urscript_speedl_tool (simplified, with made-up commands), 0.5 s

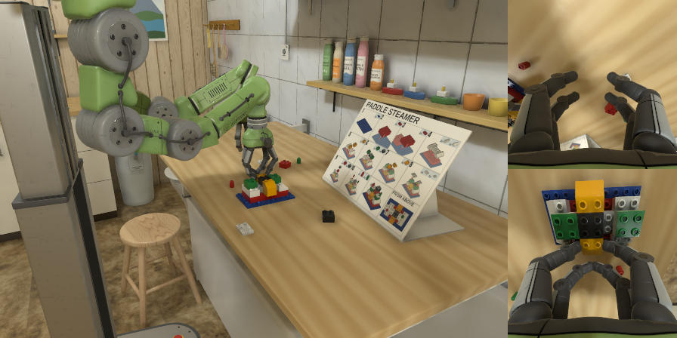R 7 435 1080, 1 100 1, -92 1 -39, 24, tips 18 -21 145, 18 20 145, -18 5 145, -18 -4 145. L -30 405 1270, 0 100 0, 29 0 96, 42, tips 18 29 147, 18 -29 147, -18 -29 146, -18 29 147. Base. Camera 1360, -1 36 93, 100 2 0

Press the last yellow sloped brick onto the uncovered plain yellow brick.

right: speedl(in_tool([-0.001, 0.000, 0.009, -0.01, 0.00, 0.00]), a=5)
right: rq_move(235)
right: set_thumb([0.000, 0.000, 0.000])
right: set_index([0.000, 0.000, 0.000])
right: set_middle([0.000, 0.000, 0.000])
right: set_ring([0.000, 0.000, 0.000])
left: speedl(in_tool([0.000, 0.000, 0.000, 0.00, 0.00, 0.00]), a=5)
left: rq_move(169)
left: set_thumb([0.000, 0.000, 0.000])
left: set_index([0.000, 0.000, 0.000])
left: set_middle([0.000, 0.000, 0.000])
left: set_ring([0.000, 0.000, 0.000])
set_base([0.000, 0.000, 0.000])
